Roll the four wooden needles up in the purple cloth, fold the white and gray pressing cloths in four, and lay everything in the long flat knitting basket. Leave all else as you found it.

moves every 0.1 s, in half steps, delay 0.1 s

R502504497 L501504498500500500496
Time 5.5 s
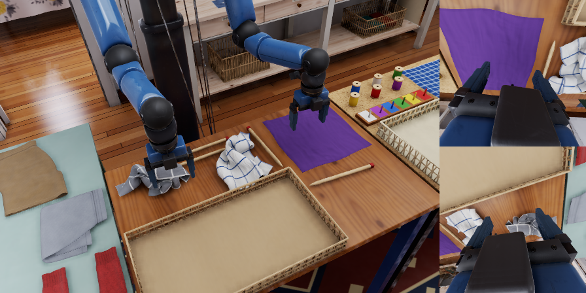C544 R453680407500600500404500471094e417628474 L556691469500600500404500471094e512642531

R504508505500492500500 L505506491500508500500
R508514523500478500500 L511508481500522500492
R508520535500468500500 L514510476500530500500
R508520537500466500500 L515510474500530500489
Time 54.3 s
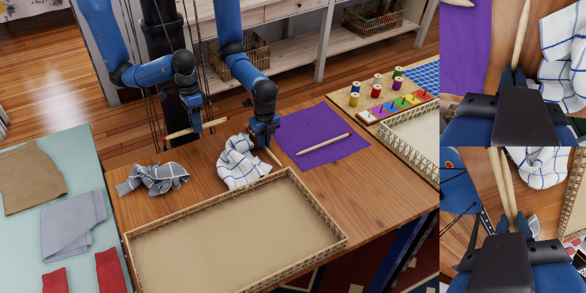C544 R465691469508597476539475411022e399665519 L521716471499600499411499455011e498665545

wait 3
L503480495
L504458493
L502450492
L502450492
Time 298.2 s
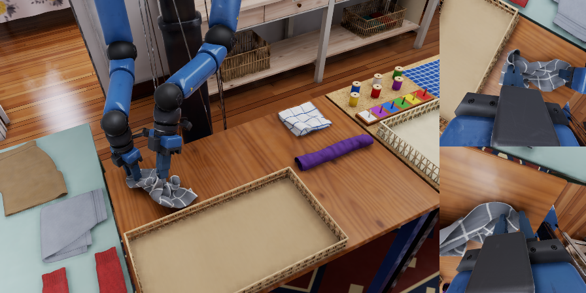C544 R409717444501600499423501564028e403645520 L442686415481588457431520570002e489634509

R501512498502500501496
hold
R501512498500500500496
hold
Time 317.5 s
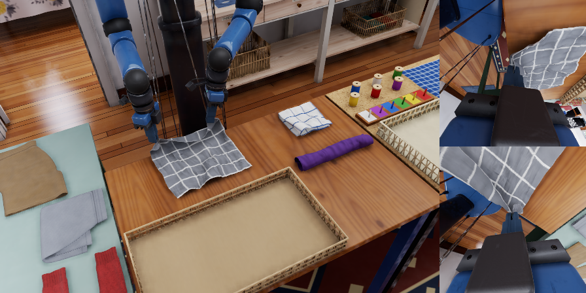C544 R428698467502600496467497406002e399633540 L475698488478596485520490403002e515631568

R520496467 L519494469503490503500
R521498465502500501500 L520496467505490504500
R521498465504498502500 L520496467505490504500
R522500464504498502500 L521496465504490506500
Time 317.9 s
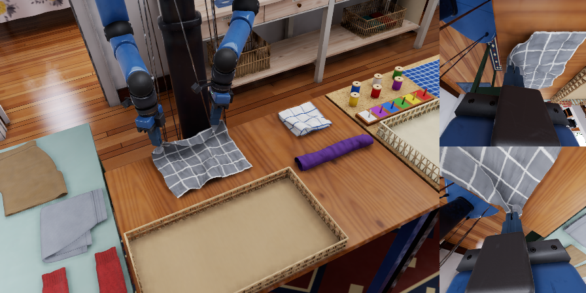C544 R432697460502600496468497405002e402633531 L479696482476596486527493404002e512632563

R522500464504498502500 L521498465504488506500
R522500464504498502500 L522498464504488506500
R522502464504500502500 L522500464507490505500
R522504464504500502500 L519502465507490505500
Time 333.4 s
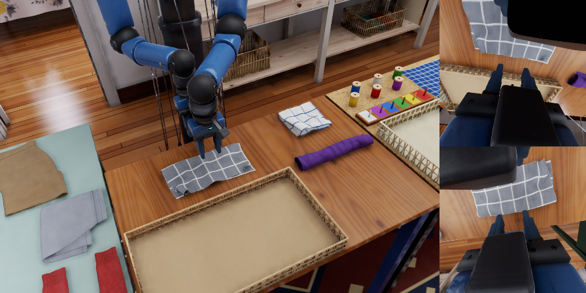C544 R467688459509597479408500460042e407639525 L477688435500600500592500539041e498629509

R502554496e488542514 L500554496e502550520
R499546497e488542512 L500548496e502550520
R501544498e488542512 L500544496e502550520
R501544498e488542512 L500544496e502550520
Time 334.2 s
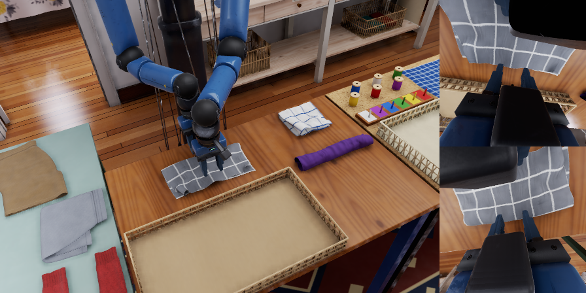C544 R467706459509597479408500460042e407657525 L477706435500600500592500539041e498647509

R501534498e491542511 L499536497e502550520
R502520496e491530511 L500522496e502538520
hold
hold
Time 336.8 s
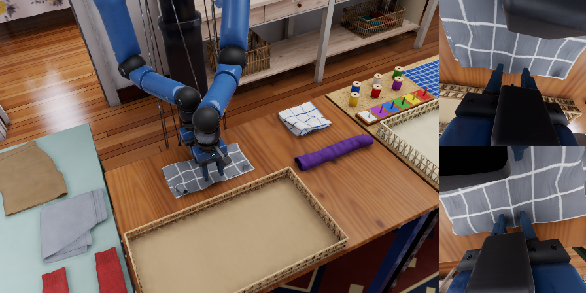C544 R467716459509597480408500460027e407663525 L477710435500600500592500539041e498653509

R498516499
hold
R498516499500500500494
hold
hold
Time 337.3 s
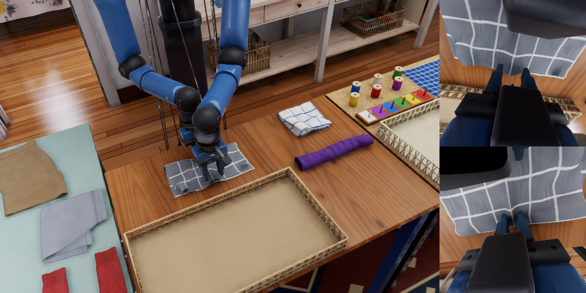C544 R467716459510597479408501460022e407663526 L477710435500600500592500539041e498653509

hold
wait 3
R498516499501500503494
hold
hold
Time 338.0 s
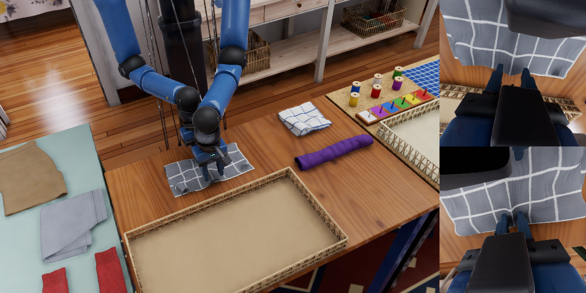C544 R467716459509597480408500460018e407663525 L477710435500600500592500539041e498653509

hold
R496516498500500500493
hold
hold
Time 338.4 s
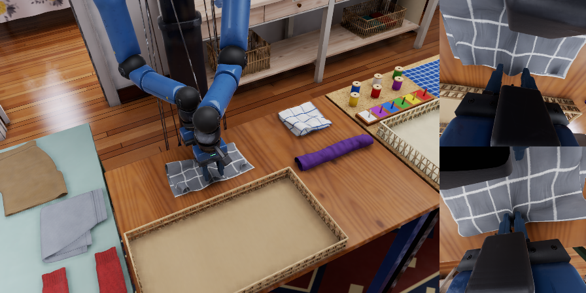C544 R467716459510597479408501460012e406663526 L477710435500600500592500539041e498653509

hold
R496514498501500503496
hold
hold
R496512498
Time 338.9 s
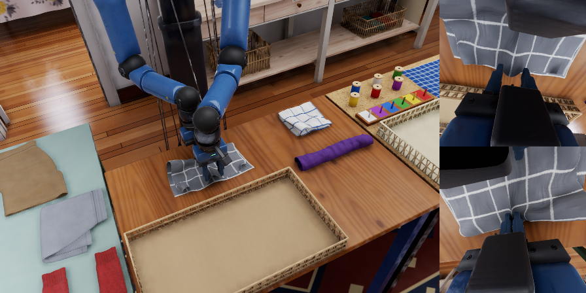C544 R467716459510597480408501460007e407663526 L477710435500600500592500539041e498653509

hold
hold
hold
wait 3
R499502497
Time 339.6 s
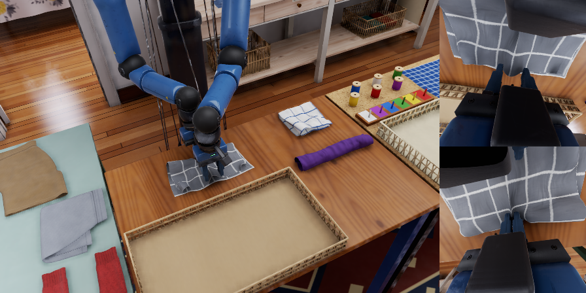C544 R467716459510597479408501460007e407663526 L477710435500600500592500539041e498653509

R499494497
R499488497500500500495
R501484498
R501484498
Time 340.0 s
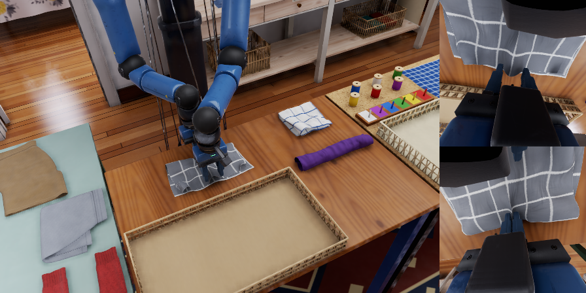C544 R466713459509597480408500460006e407663526 L477710435500600500592500539041e498653509

R501486498
R501492498
hold
hold
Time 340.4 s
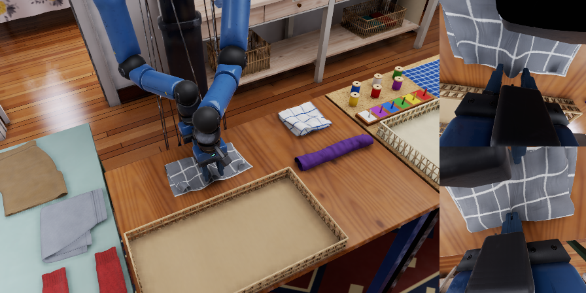C544 R466710459509597480408500460002e407663526 L477710435500600500592500539041e498653509

hold
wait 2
L499514497
L499524497
L498528499
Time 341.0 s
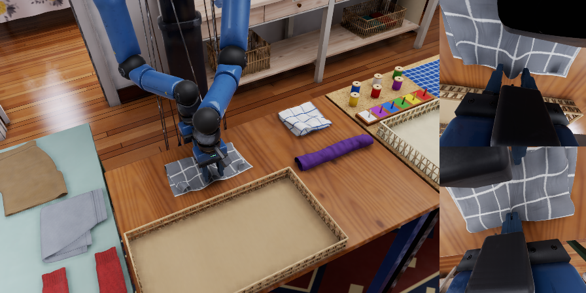C544 R466710459509597480408500460002e407663526 L477712435500600500592500539041e498653509

L496528498
L496528498
L498524499
L499516497
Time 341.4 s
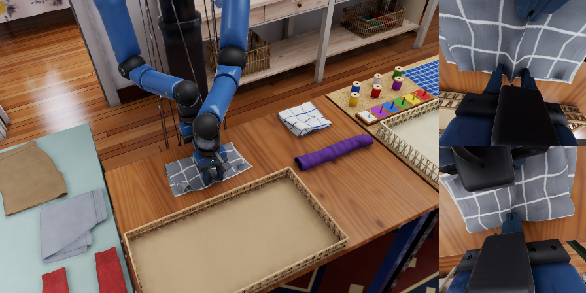C544 R466710459509597480408500460002e407663525 L477716435500600500592500539041e498653509

hold
hold
hold
L499516497502498501495
hold
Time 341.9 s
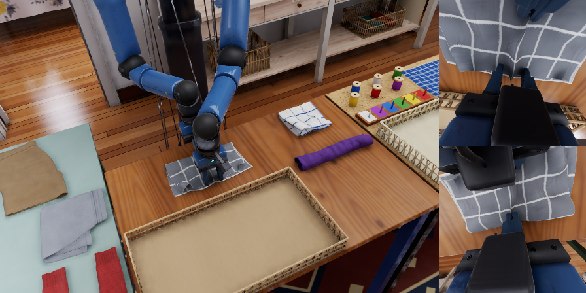C544 R466710459509597480408500460002e407663525 L476716435500600500592500540041e498653509

L501514498500500500500
hold
hold
hold
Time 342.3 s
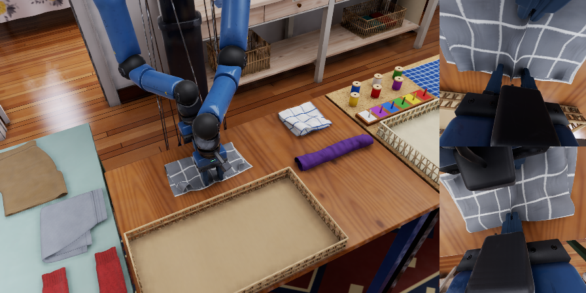C544 R466710459509597480408500460002e407663526 L476716435500600500592500540037e498653509

hold
hold
L499516497502500501494
hold
hold
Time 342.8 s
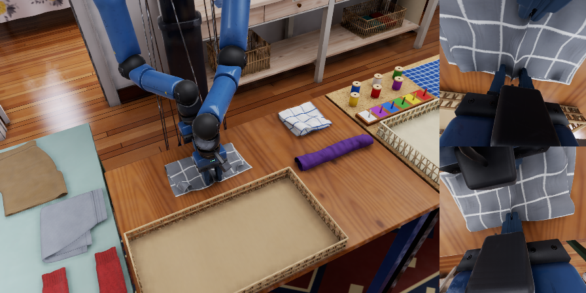C544 R466710459509597480408500460002e407663526 L476716435500600500592500540031e498653509

hold
L501516498500500500495
hold
hold
hold
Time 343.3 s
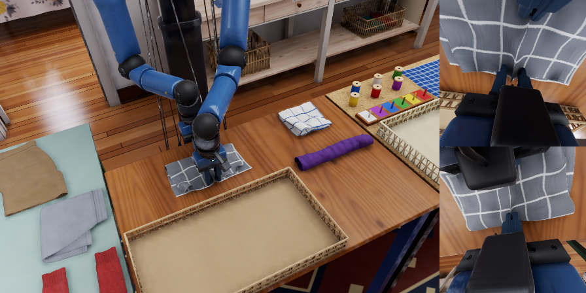C544 R466710459509597480408500460002e407663526 L476716435500600499592500540027e498653509

L500516500502500501494
hold
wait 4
L501516498502500501494
hold
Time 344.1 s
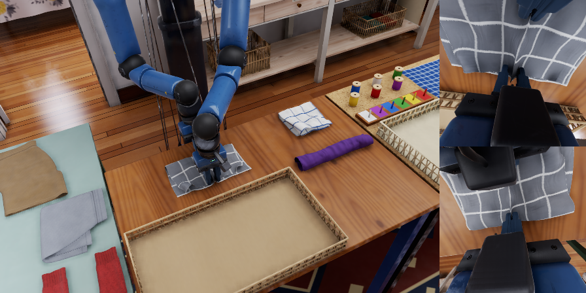C544 R466710459509597480408500460002e407663526 L476716435500600500592500540021e498653509

hold
hold
L500516500500500500495
hold
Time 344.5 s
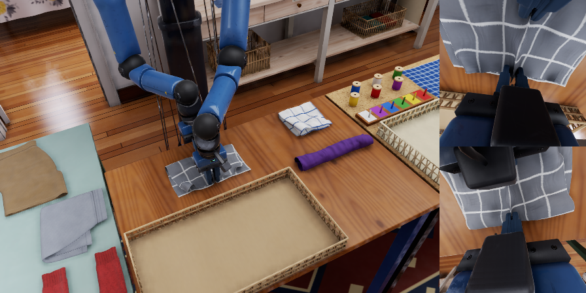C544 R466710459509597480408500460002e407663526 L476716435500600500592500540012e498653509

hold
hold
L501514498503500499495
hold
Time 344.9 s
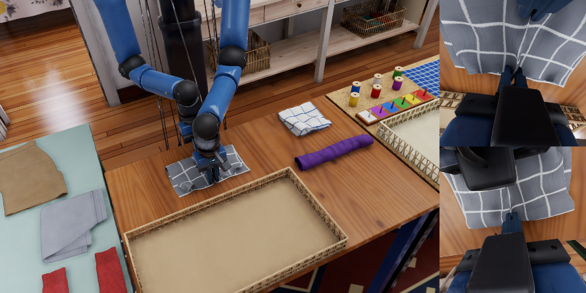C544 R466710459509597480408500460002e407663526 L476716435500600500592500540007e498653509

hold
hold
hold
L501512498
hold
L501510498
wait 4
R502502496 L501492498
R500500496 L501476498
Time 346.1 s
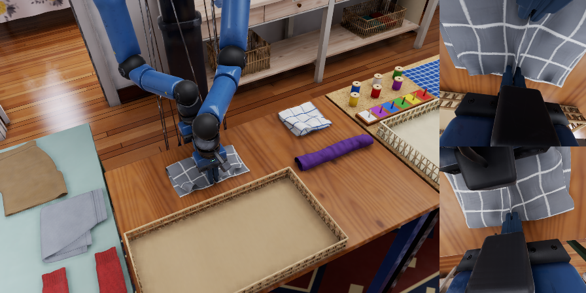C544 R466710459509597480408500460002e407663525 L476716435500600500592500540007e498653509

R499496497 L499468497500498500500
R501492498500498500500 L501466498
R502486496 L502464496
R502478494 L500462494
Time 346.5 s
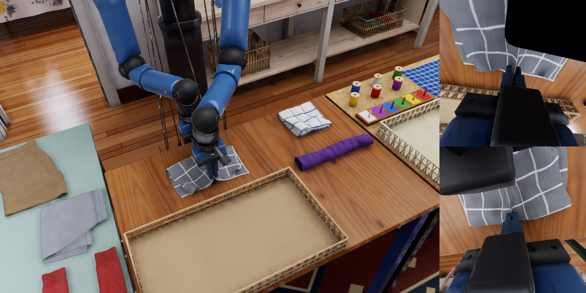C544 R466707459509597480409500460002e407663525 L477707435500600500591500541007e498653509

R502466494 L501462492
R503458493 L502464490
R504458491 L502464490
R505460489 L503464488
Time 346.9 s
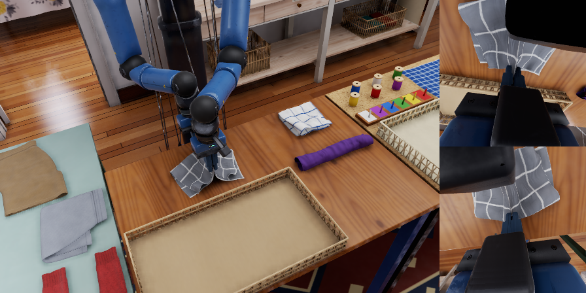C544 R467699458509597479409500460002e409662523 L477699434500600500591500541007e498652507

R504462486 L504466486
R505464483 L505466483
R507468479 L506468476
R509468473 L507470473
